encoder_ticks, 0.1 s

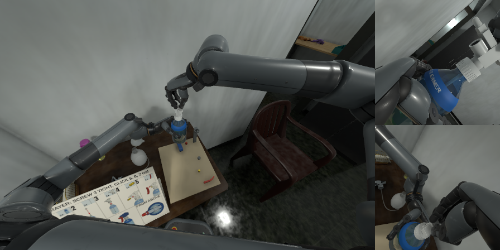R joints 90 52 -71 115 92 -53 13, 499 83 491, 2 1 -100, 31 95 2, 6, tips 12 35 123, 24 53 125, 6 63 124, -13 51 121. L joints 15 51 -26 102 139 -45 3, 499 68 352, -37 -93 -2, -93 37 2, 60, tips 11 -2 124, 26 -79 124, 6 -78 125, -16 -81 121. Torso joints 821. Base. Head 6 49. Camera 128 8 804, 66 7 -75, 10 -100 0
3076,2641,1242,3362,3099,1445,2192,6,12,35,123,24,53,125,6,63,124,-13,51,121,2215,2623,1755,3207,3625,1532,2082,60,11,-2,124,26,-79,124,6,-78,125,-16,-81,121,821,0,0,2048,2113,2601

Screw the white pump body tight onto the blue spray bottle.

3063,2631,1211,3439,2845,1352,2613,0,19,53,117,23,43,121,6,55,123,-13,51,121,2169,2652,1764,3284,3610,1653,2092,45,18,-29,125,25,-61,122,6,-68,122,-16,-76,120,821,0,0,2048,2114,2601
